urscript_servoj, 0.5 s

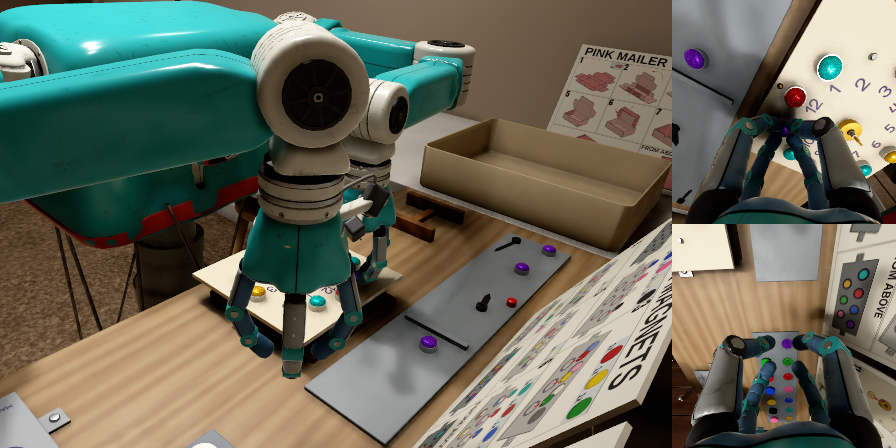R joints 86 57 -59 89 -86 102 -79, 519 -256 134, -2 -1 -100, 63 -78 0, 31, tips 0 -22 123, 22 0 123, 0 22 123, -22 0 123. L joints 94 21 -72 88 -90 91 -22, 429 -22 56, 1 0 -100, -29 -96 0, 11, tips 0 12 122, 12 0 122, 0 -13 123, -13 0 122. Torso joints 310. Base. Camera 735 -515 419, -51 73 -46, 80 60 6
servoj([1.4938, 1.0002, -1.0322, 1.5489, -1.5023, 1.7870, -1.3762]) # right
rq_move(193) # right
set_thumb([0.000, -0.022, 0.123]) # right
set_index([0.022, 0.000, 0.123]) # right
set_middle([0.000, 0.022, 0.123]) # right
set_ring([-0.022, 0.000, 0.123]) # right
servoj([1.6440, 0.3733, -1.2578, 1.5363, -1.5795, 1.5849, -0.3804]) # left
rq_move(233) # left
set_thumb([0.000, 0.012, 0.122]) # left
set_index([0.012, 0.000, 0.122]) # left
set_middle([0.000, -0.013, 0.123]) # left
set_ring([-0.013, 0.000, 0.122]) # left
set_torso([0.310])
set_base([0.000, 0.000, 0.0000])

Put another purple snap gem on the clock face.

servoj([1.5033, 0.9097, -1.0562, 1.5148, -1.5314, 1.7649, -1.3287]) # right
servoj([1.6198, 0.5352, -1.2334, 1.5590, -1.5532, 1.6080, -0.5176]) # left
rq_move(198) # left
set_thumb([0.000, 0.021, 0.123]) # left
set_index([0.022, 0.000, 0.123]) # left
set_middle([0.000, -0.022, 0.123]) # left
set_ring([-0.022, 0.000, 0.123]) # left
set_base([0.000, 0.000, -0.0004])
